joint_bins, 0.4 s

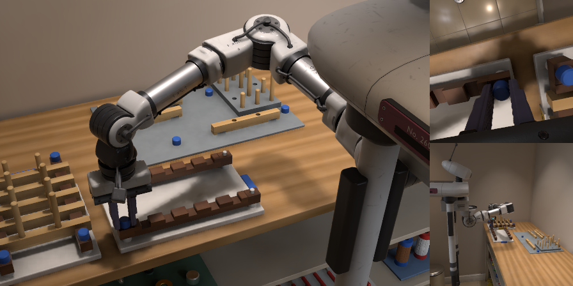R joints -6 103 -97 107 -80 80 -69, 497 414 65, 0 0 -100, 2 100 0, 22. Torso joints 652. Base. Camera -380 593 855, 76 -32 -57, -39 -92 0

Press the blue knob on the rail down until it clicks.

128 128 128 127 128 128 128 76 128 128 128 128
